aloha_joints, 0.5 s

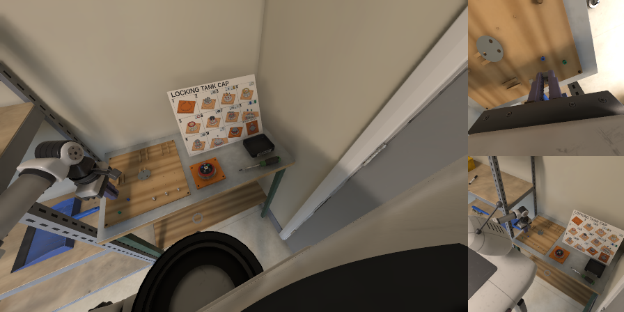R joints -85 94 91 106 87 88 81, 655 258 871, 0 0 -100, -98 22 0, 10. Torso joints 601. Base. Camera 240 -32 1389, 59 -27 -76, -41 -91 0
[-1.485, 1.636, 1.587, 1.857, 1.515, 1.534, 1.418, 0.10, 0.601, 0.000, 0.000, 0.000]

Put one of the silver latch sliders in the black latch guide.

[-1.347, 1.651, 1.562, 2.037, 1.492, 1.540, 1.029, 0.00, 0.602, 0.000, 0.000, 0.000]
